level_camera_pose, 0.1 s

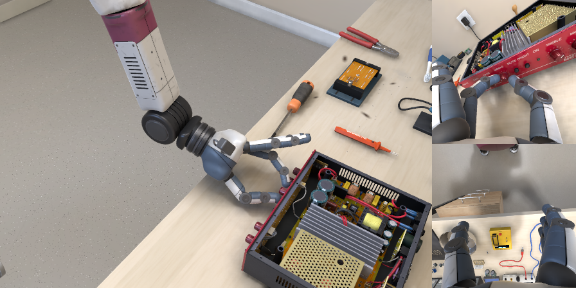R -328 480 157, 0 100 0, 57 0 82, 126, tips 0 -75 145, 23 74 147, 0 74 147, -23 74 147. L 142 588 479, 86 30 -41, -50 57 -65, 14, tips 0 17 145, 23 -98 133, 0 -15 147, -23 -103 129. Camera 630, 4 71 70, 100 -5 0
R418620289500600500557500582126t500500500i500500500m500500500r500500500 L536647370586530459450557435014t500500500i500500500m500500500r500500500

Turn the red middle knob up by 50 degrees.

L535647370586530460450557435000t500500501i500496496m500505500
